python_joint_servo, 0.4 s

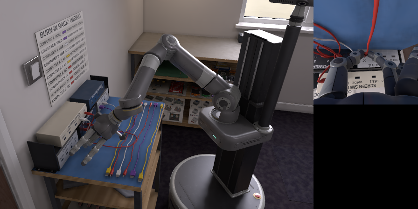R joints 50 55 77 109 -130 74 -11, 749 -39 37, 66 -29 -70, 46 89 7, 4, tips 0 -15 175, 30 126 156, 0 13 178, -30 116 164. Torso joints 534. Base. Camera 811 856 756, -34 -78 -52, -92 38 3
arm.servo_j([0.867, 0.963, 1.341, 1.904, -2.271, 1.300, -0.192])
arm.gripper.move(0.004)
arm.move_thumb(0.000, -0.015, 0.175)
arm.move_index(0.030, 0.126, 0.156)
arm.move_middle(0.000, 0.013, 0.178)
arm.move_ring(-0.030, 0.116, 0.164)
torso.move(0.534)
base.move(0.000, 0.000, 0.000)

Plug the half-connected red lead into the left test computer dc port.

arm.servo_j([0.865, 0.996, 1.329, 1.861, -2.300, 1.273, -0.223])
arm.gripper.move(0.000)
arm.move_thumb(0.000, 0.019, 0.154)
arm.move_index(0.030, 0.128, 0.154)
arm.move_middle(0.000, -0.039, 0.140)
arm.move_ring(-0.030, 0.118, 0.163)
